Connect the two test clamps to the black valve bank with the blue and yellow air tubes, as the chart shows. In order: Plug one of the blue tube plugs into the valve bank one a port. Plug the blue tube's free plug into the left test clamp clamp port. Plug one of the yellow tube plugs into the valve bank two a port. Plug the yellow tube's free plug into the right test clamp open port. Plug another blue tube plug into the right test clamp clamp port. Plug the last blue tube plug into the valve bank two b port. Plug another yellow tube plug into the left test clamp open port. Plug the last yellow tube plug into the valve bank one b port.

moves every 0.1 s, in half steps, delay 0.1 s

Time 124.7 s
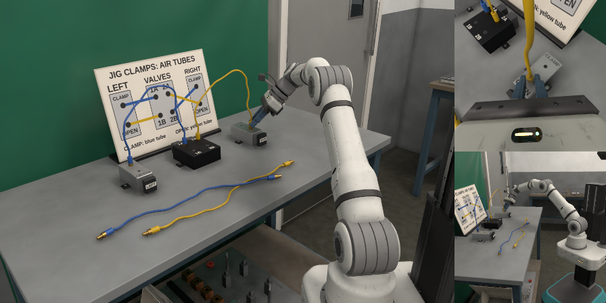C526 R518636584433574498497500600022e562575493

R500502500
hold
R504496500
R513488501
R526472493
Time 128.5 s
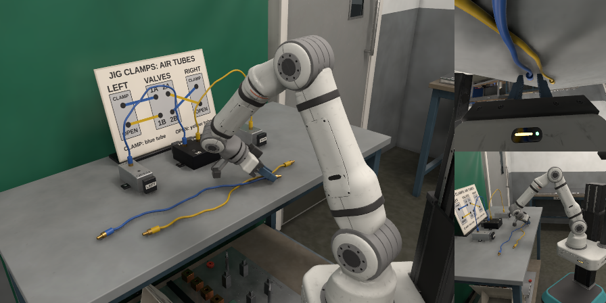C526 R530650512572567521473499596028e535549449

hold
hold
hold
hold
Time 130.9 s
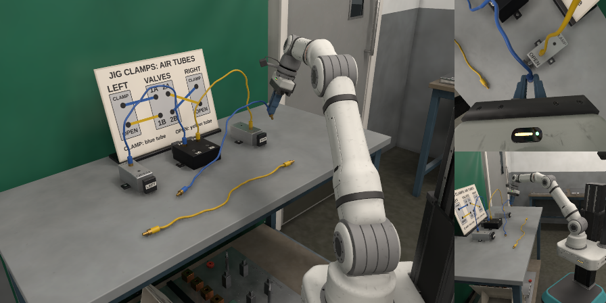C526 R534622579460591496487498599014e561567485

R415516574490506548500
R412526549493504534500
R420532524497502518500
R439524506499500508500
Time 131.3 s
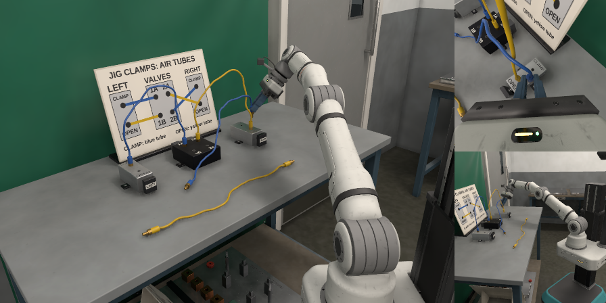C526 R518626593435576493490500599014e561590504

R461518500
R483510500
R494502498500502500500
R499500497
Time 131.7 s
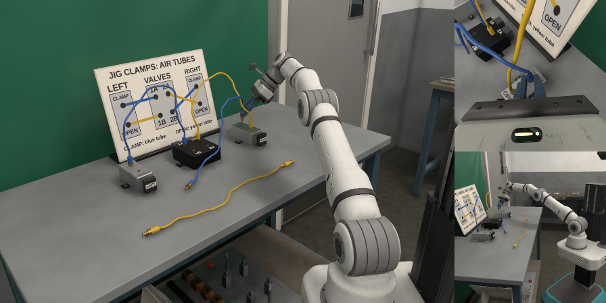C526 R511629593434574493490500599014e558594505

hold
hold
hold
hold
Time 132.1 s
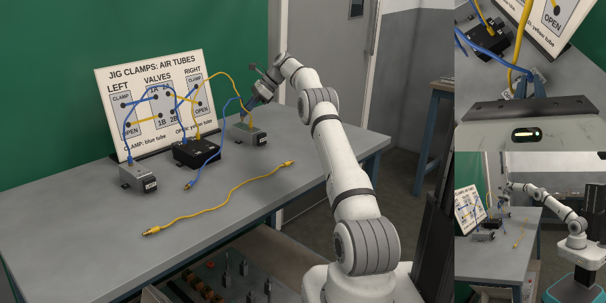C526 R511629593434575494490500600014e558592504

hold
hold
hold
hold
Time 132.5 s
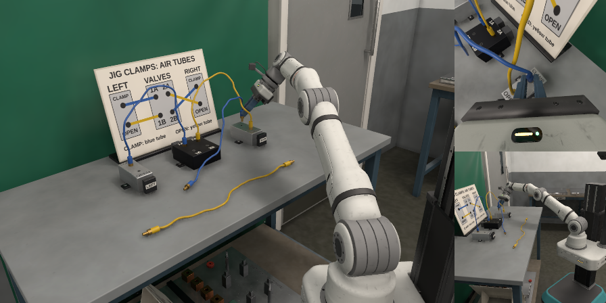C526 R511629593434575494490500600014e558592504

R497508501
R496514500
R496516500
R498512499
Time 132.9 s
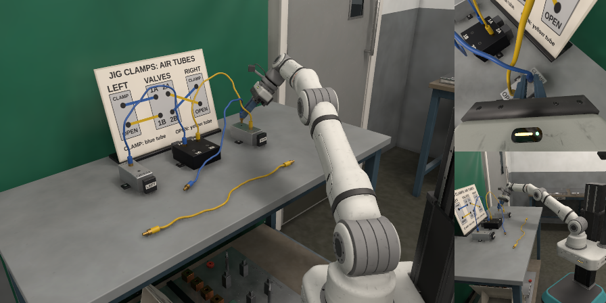C526 R510631593434575493490500600014e557593505

R498512499
R500512500
R500512500
R500512500
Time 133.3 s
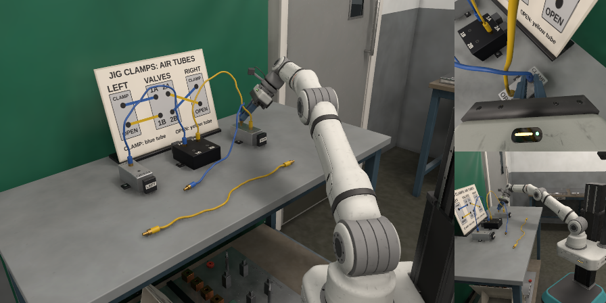C526 R510633593434574494490500600014e557592504

R500510500
R500508500499500497500
hold
hold
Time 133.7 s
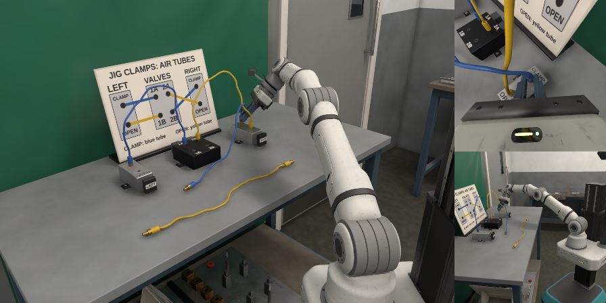C526 R510634593434575494490500600014e557592504

hold
R500514500
R500522500499500497500
R497522501500500496500
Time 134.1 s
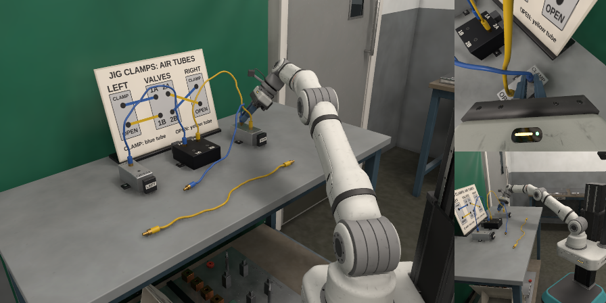C526 R510635593434575494490500600014e557592504

R497526501
R497528501
R497526501500500496500
hold
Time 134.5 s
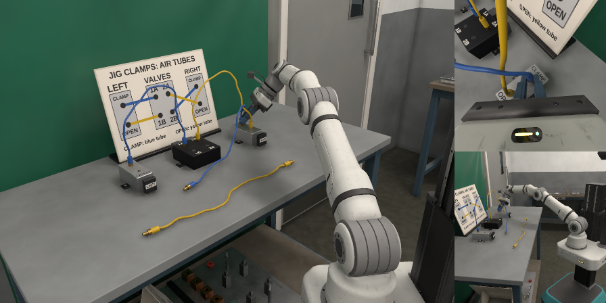C526 R510636593434575494490499600014e557592504

hold
R499516502496500499500
R499508502497500501500
R499502502
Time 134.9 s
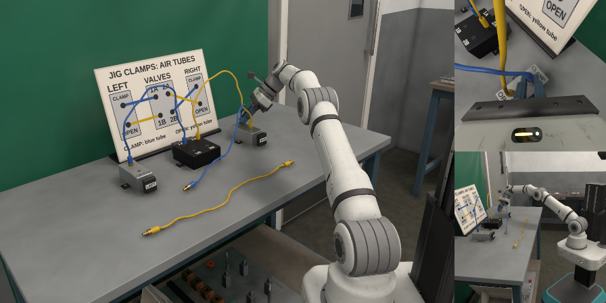C526 R510636593434575494490500600014e557592504

R499498502
R500496500
hold
hold
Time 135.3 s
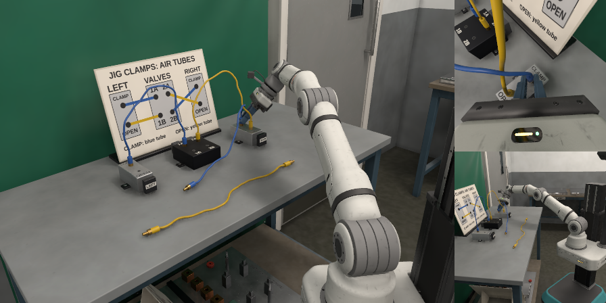C526 R510636593434575494490500600014e557592504

hold
R500496500500500500515
hold
hold
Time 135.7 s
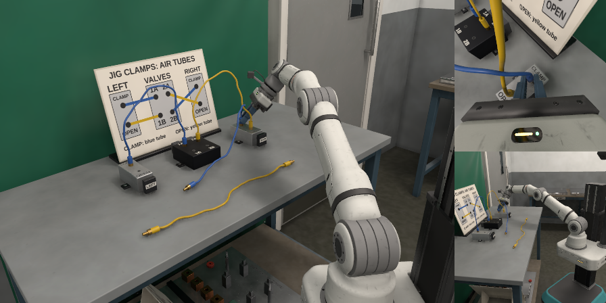C526 R510636593434575494490500600019e557592504

hold
R502502501
R508492501
R519480501
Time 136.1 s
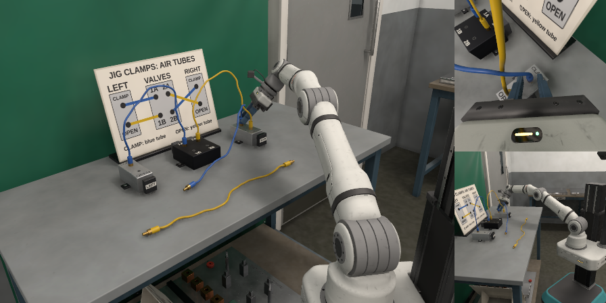C526 R510636593434575494490500600029e557592504

R537462498
R556448490496502499500
R573446467487514495500
R580454443477528489500
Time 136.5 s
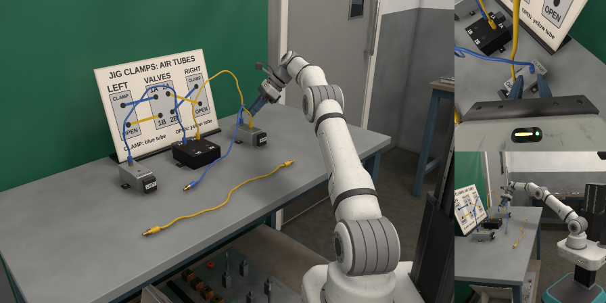C526 R520627592435575493492502600029e561590504

R565468422466542482500
R536486413459548478500
R500500412458552477500
R471504415456552476500
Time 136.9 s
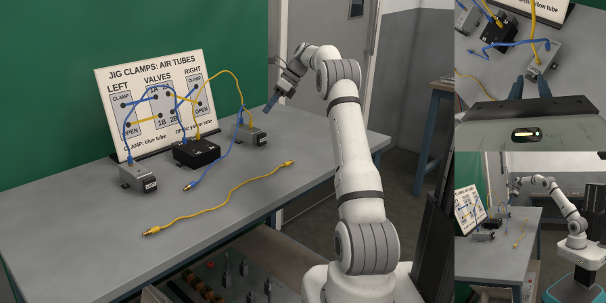C526 R530622576442581493524526593029e565570489

R449510422456552476500
R441514427456552476500
R438512428458552477500
R438512428457552479500
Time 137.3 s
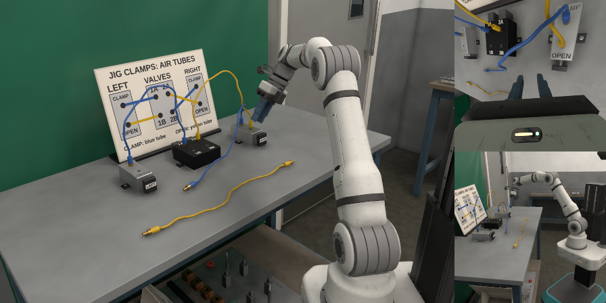C526 R520624559452587486562545565029e560560477

R436512428455552478500
R436512428455552478500
R435510429458552477500
R436510428458552477500
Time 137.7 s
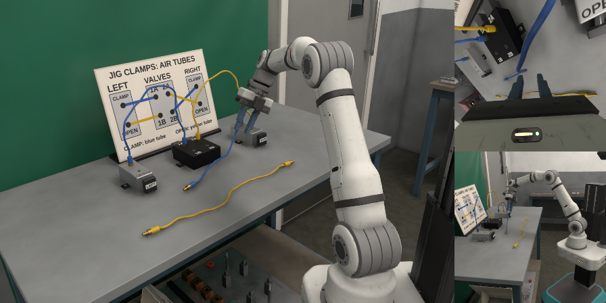C526 R506627544459588475586546520029e553556471

R436510428457552479500
R436510428457554479500
R435510429455554478500
R433508429457552479500
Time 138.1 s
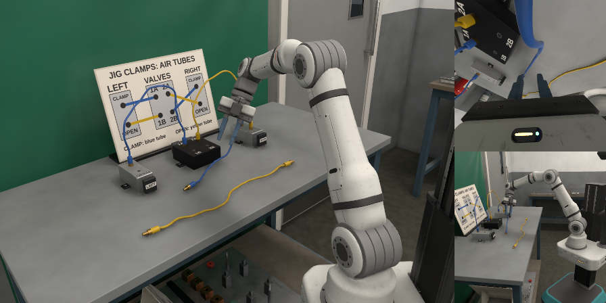C526 R492629529461584463591531473029e548555467

R430512427459550479500
R431516424462546481500
R439532435473534487500
R453544451483520493500
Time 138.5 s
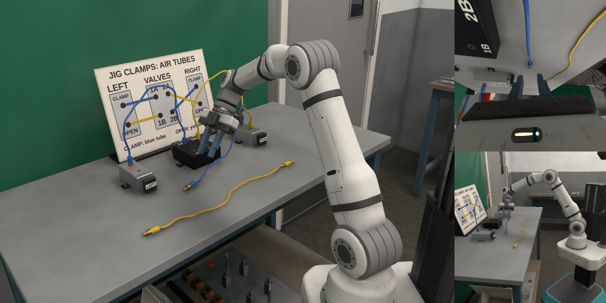C526 R477632513458578454578505438029e542554463

R474542473
R491532490
R500516500
R502506501500500500500
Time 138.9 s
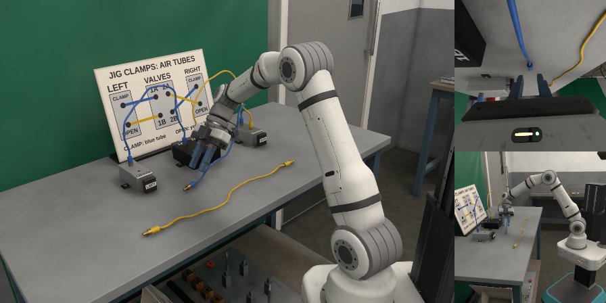C526 R473640508457577452574500433029e539555463

hold
hold
R494506493
R486516486
R479532477
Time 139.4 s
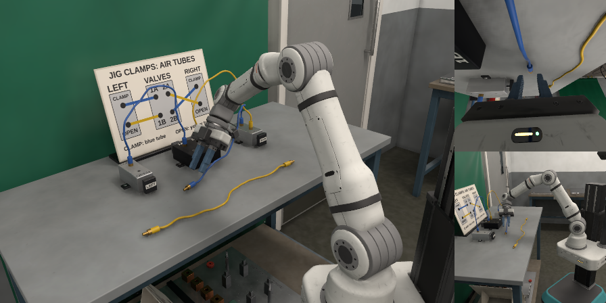C526 R472641508457577452574500433029e539555463

R476542473
R484540481500502500500
R494530493
R501518498
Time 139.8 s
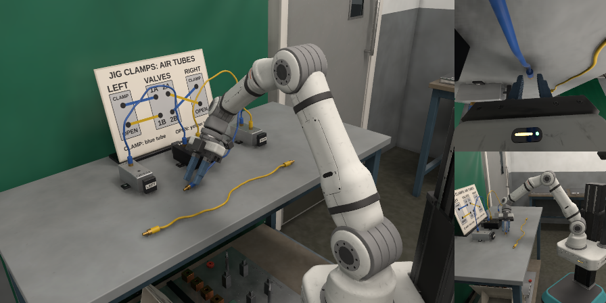C526 R468649504457577452574500433029e536556463

R500510500
R500504500
R500504500500500500472
hold
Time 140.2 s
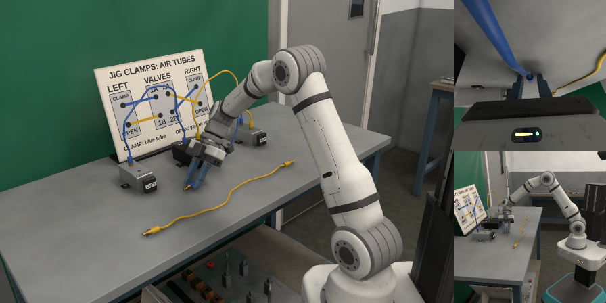C526 R468651503456577453574500433029e536557464

hold
R498504499
hold
hold
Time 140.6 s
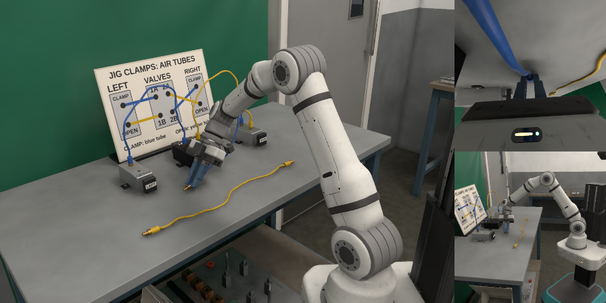C526 R468651504456576453574500432014e536557464

hold
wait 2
R498492499
R498476499
R500446500503496499500
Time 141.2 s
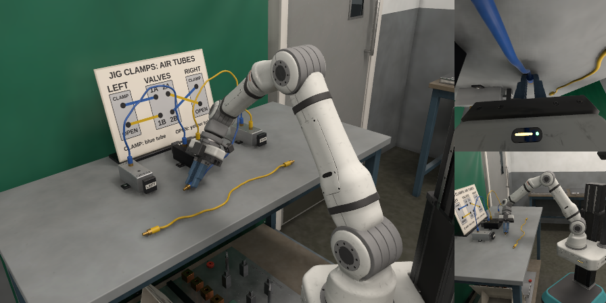C526 R468650504456577453574500433013e536557464

R505424504508492501500
R513422516527478502500
R521432528545464505500
R525446540556456505500
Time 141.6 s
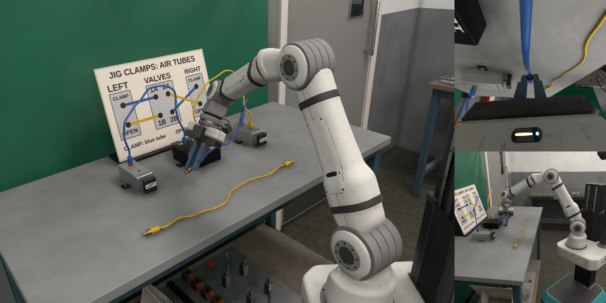C526 R470635506461582459581510442013e539552458

R531458547558454506500
R536470555559452504500
R539478558559452504500
R539482560561454504500
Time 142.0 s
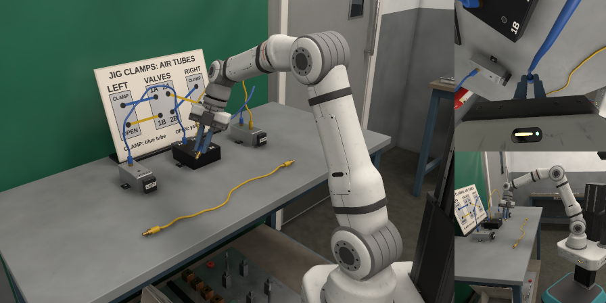C526 R477627516468593484594529481013e544548451

R539484560560454506500
R537484560558454506500
R534484561559454504500
R532484562561454504500
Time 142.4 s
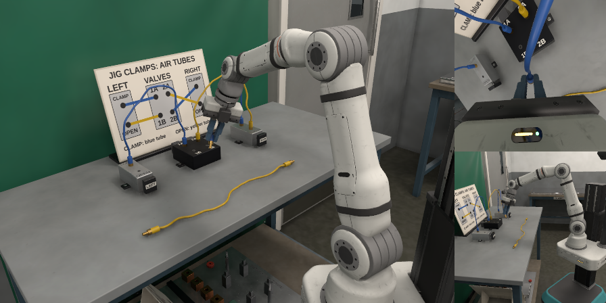C526 R485624529464592513591531527013e550544444

R528488560560454506500
R510500558556454505500
R490510554554458504500
R470522548546466503500
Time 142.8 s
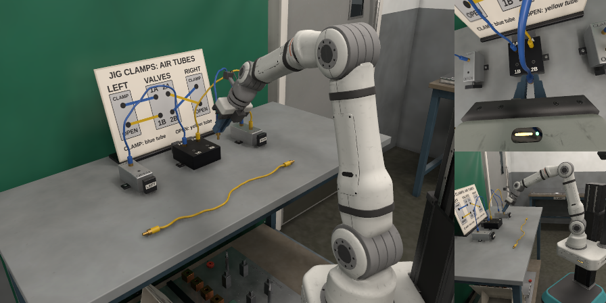C526 R488622541452580536574514566013e554543441

R458528546533474502500
R458528535518484503500
R468520522
R484508509
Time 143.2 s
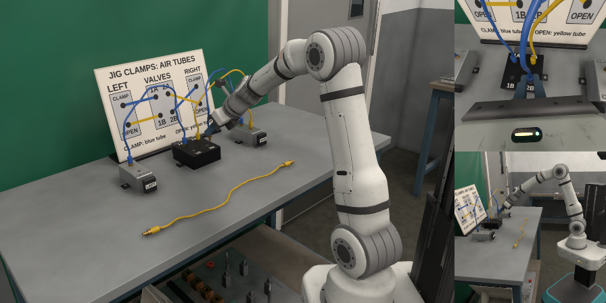C526 R481628550445571544562500578013e551545448

hold
R498500499500500500500
R500500500
hold
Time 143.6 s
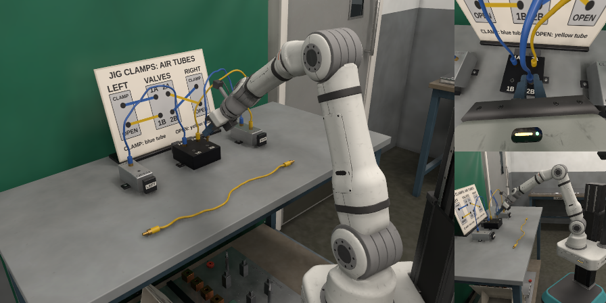C526 R479628551444571544562500578013e550546450

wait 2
R499508504
R495518507
R495518507502500501500
R499514502
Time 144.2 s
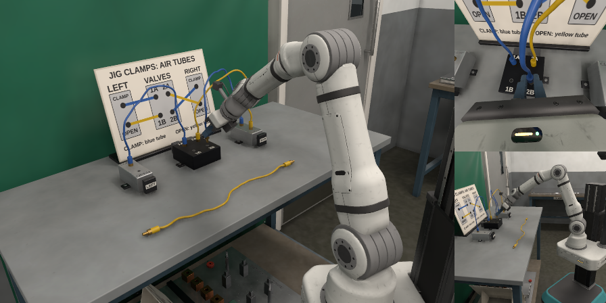C526 R479630551444571544562500578013e549547451

R503510499
R500512500
R500512500
R500512500
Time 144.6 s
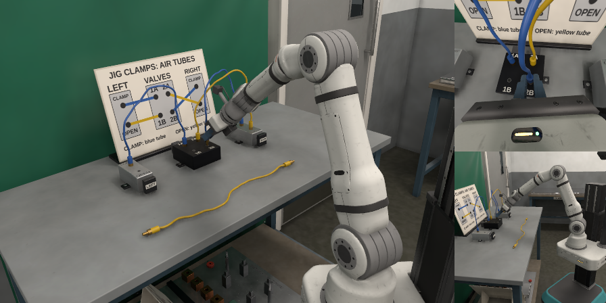C526 R479633552444570545562500578013e548547452

hold
R500508500
hold
hold
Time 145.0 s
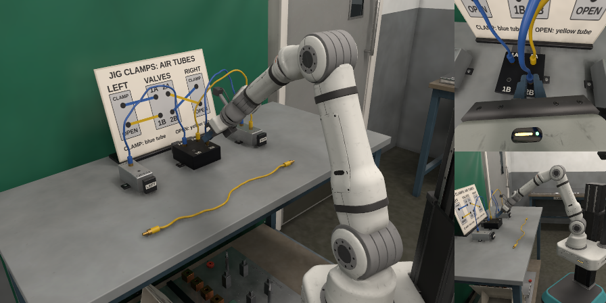C526 R479634552444570545562500578013e548547453

hold
R499510502499500497500
R499518502
R499524502497500497500
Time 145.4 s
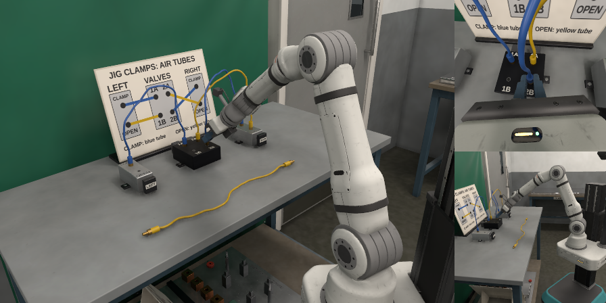C526 R479635552444570545562500578013e548548453

R499528502
R499530502
R499528502497500497500
hold
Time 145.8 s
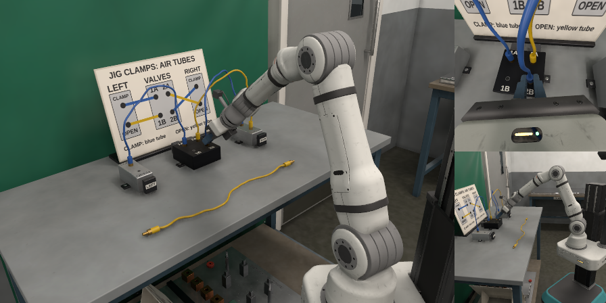C526 R479636552444570545562500578013e547548454

R499526502
R499518502497500497500
R500510500499500497500
R500504500
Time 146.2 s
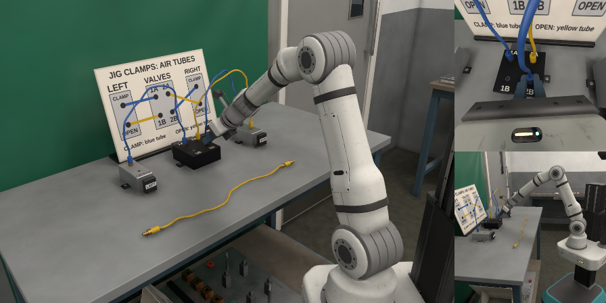C526 R479636552444570544562500578013e547548454

R500498500500500500500
R500498500500500500500
hold
hold
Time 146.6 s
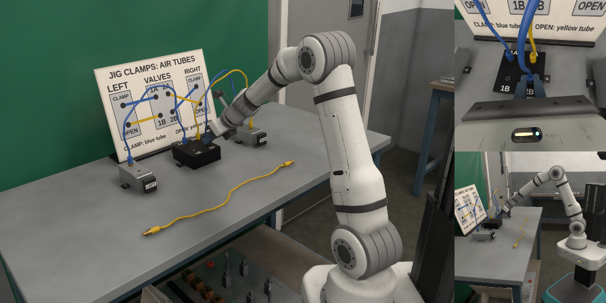C526 R479636552444570544562500578013e548548453

hold
hold
R500498500500500500515
hold
hold
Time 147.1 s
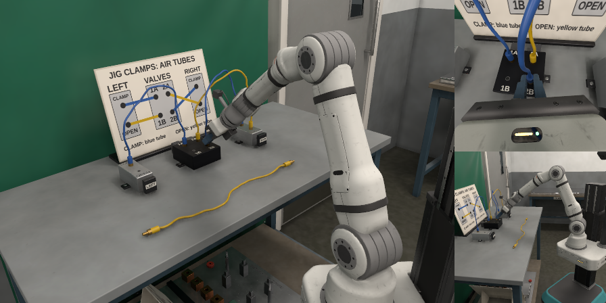C526 R479636552444570544562500578018e548548454

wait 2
R500500500
R503496497
R509486493
R522470483
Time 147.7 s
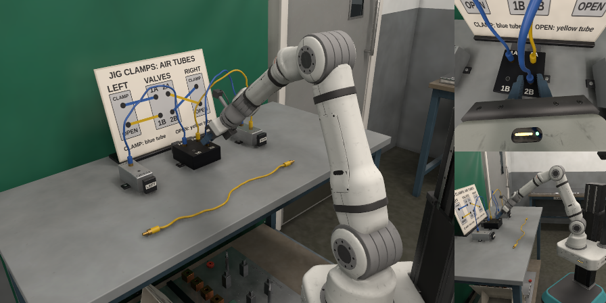C526 R479636551444570544562500578028e548548453

R538454470
R544442453488508502500
R541442434473522502500
R523458421458534503500
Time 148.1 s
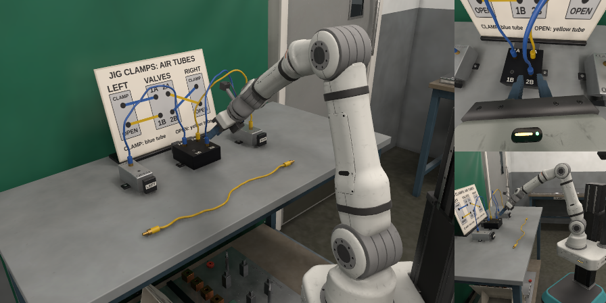C526 R486627545445571544564502577028e554544444

R498486411449540504500
R480506408444544506500
R469516408442546505500
R468516408442546505500
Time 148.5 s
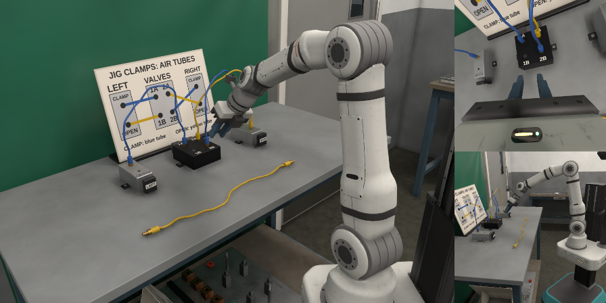C526 R487622527452582532581527552028e557540433

R468516408442546505500
R468514408441546507500
R466512407441544507500
R466512407441544507500
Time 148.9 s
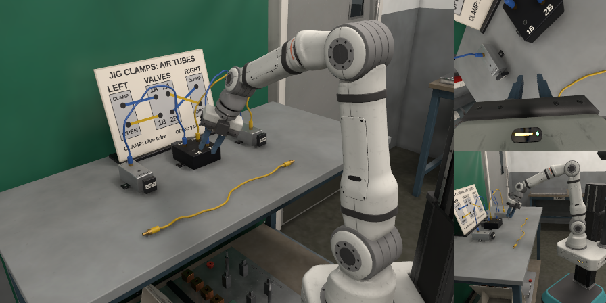C526 R480625508456589512590544507028e557540430

R464512406441546507500
R463512408441546507500
R463512408441544507500
R463510408441544507500
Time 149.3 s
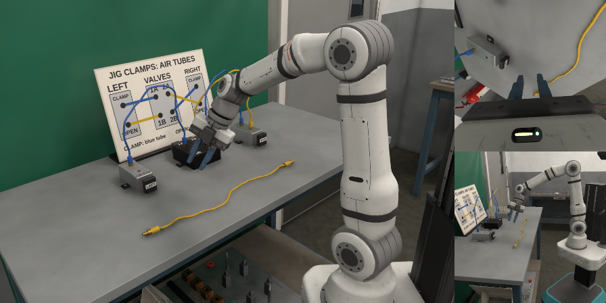C526 R473628489451587490582541459028e556540429

R463508408441546507500
R461510407442544505500
R461512407444544506500
R463522414453536505500
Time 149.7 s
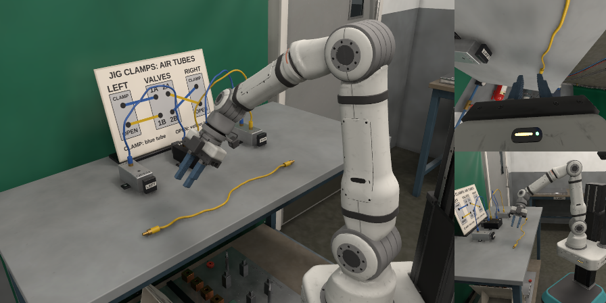C526 R465630470441576474560520423028e556540427

R470538428468524505500
R479546451484512502500
R490540477493506502500
R498524493
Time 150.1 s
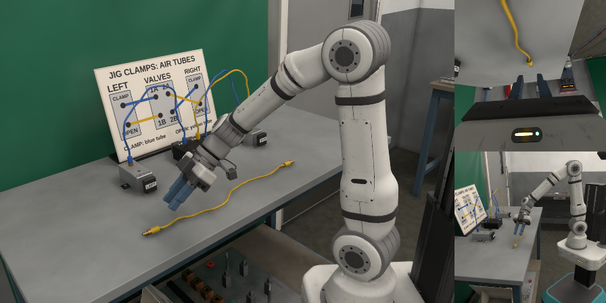C526 R458637455434568468544501410028e554540427

R500512500
hold
hold
hold
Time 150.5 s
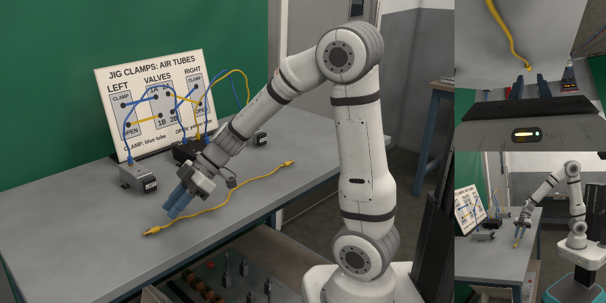C526 R458640454433567468543500410028e552540428

R493502497500498500500
R483506495500494500500
R469514490500488500500
R462522487500484500500
R463532485500482500500
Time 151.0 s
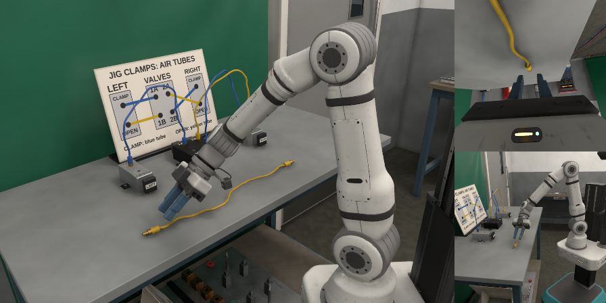C526 R454642453434567465547500412028e548541430

R472538489500486500500
R485534494500492500500
R494524498
R500514500
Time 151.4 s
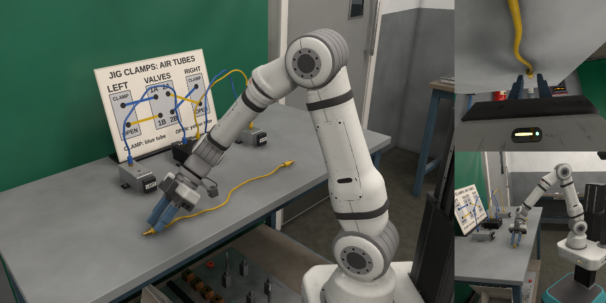C526 R448649451438567459555500417028e539545436

R502508501
hold
R502504501500500500500
hold
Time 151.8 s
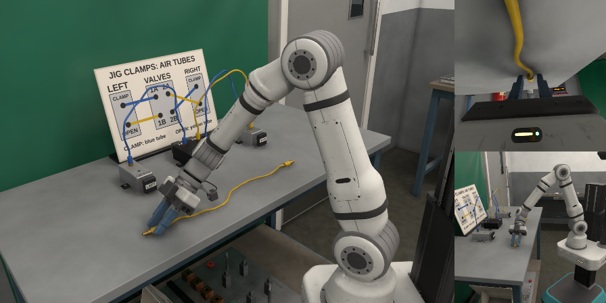C526 R448650451438567459556500417028e538545437

R500504500500500500472
hold
R500504500501500498500
hold
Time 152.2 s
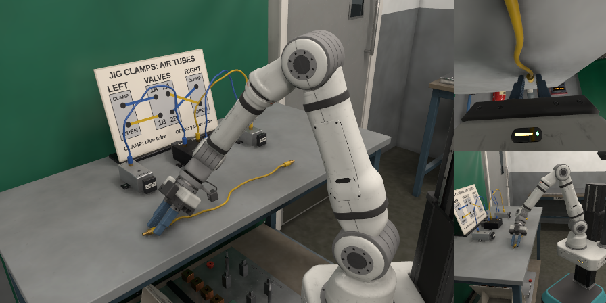C526 R448650451438566458556500417020e538545437

hold
hold
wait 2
R501492498
R500476500
